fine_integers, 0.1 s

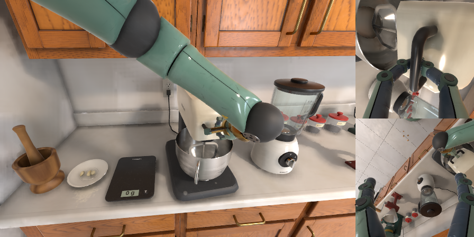R 359 5 642, 0 0 -100, 0 100 0, 83, tips 0 -50 96, 0 49 97. L 451 214 284, 51 64 -57, 35 45 82, 0, tips 0 5 97, 0 -1 96. Camera 103 64 506, 68 57 -46, 64 -77 0
35908,532,64201,-22,-31390,26,8320,0,-4950,9645,0,4898,9687,45070,21433,28394,8276,24041,12537,0,0,531,9679,0,-88,9570

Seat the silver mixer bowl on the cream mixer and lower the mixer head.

35915,471,64202,-22,-31385,31,8320,0,-4950,9645,0,4898,9687,44826,20912,28678,8331,24042,12472,44,0,531,9579,0,-188,9570
